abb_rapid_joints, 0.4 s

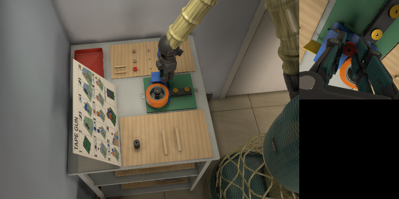R joints 154 23 -12 125 -33 -27 -10, 563 -414 112, 0 0 -100, -31 95 0, 21. Torso joints 662. Base. Camera 682 320 1286, -2 -46 -89, -100 7 -1
MoveAbsJ [153.8,22.9,-11.8,124.9,-33.0,-27.3,-9.7], vmax, fine, tool0;
g_MoveTo 21.2;
Set_torso [662.1];
Set_base [0.0,0.0,0.0];

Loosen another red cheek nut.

MoveAbsJ [155.7,32.9,-6.4,124.9,-51.2,-34.9,-44.4], vmax, fine, tool0;
g_MoveTo 12.4;
